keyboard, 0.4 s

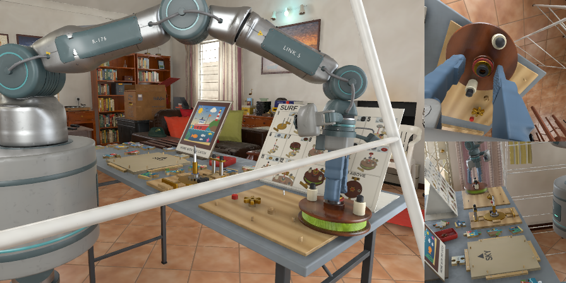R 274 231 669, -6 100 -7, -56 -9 -82, 57. Base. Camera 1111, 0 16 99, 100 -1 0

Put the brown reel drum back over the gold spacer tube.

> d1 f20 w2
